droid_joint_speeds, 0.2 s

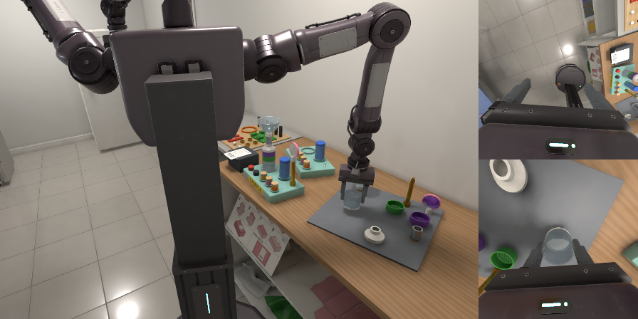R joints 35 111 -112 109 -13 -1 -70, 79 -536 66, 0 0 -100, 47 88 0, 57. L joints -30 146 44 94 -84 46 133, 483 251 507, 0 0 -100, 0 -100 0, 110. Torso joints 897. Base. Camera -730 -56 662, 89 -9 -44, -12 -99 -5

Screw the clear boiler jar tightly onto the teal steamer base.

[0.15, 0.20, 0.64, 0.21, -0.78, 0.01, -0.42, 0.52, -0.01, 0.01, 0.00, -0.01, 0.00, 0.00, 0.00, 0.00, 0.001, 0.000, 0.000, 0.00]
